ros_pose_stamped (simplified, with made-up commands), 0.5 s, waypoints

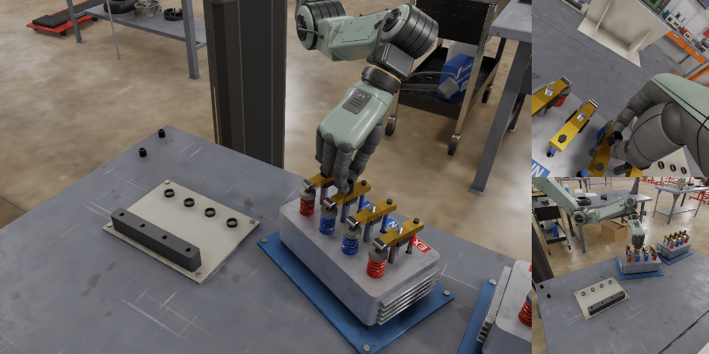R 713 -247 198, 0 -3 -100, 16 -99 3, 2, tips 14 41 149, 25 70 149, 9 54 84, -13 51 74. Base. Camera 1205 -687 703, -69 39 -61, 50 87 -1
pose: {position: {x: 0.7133, y: -0.2466, z: 0.1980}, orientation: {x: 0.997, y: 0.081, z: 0.001, w: 0.017}}
gripper: {position: 0.0019}
thumb: {thumb_x: 0.0135, thumb_y: 0.0411, thumb_z: 0.1493}
index: {index_x: 0.0249, index_y: 0.0701, index_z: 0.1494}
middle: {middle_x: 0.0085, middle_y: 0.0540, middle_z: 0.0840}
ring: {ring_x: -0.0135, ring_y: 0.0509, ring_z: 0.0738}
base: {forward: 0.0000, left: 0.0000, turn_left: 0.000}

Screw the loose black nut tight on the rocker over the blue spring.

pose: {position: {x: 0.7137, y: -0.2466, z: 0.1983}, orientation: {x: 0.997, y: 0.081, z: 0.001, w: 0.017}}
gripper: {position: 0.0095}
thumb: {thumb_x: 0.0207, thumb_y: 0.0355, thumb_z: 0.1488}
index: {index_x: 0.0207, index_y: 0.0764, index_z: 0.1497}
middle: {middle_x: 0.0085, middle_y: 0.0540, middle_z: 0.0833}
ring: {ring_x: -0.0135, ring_y: 0.0509, ring_z: 0.0731}
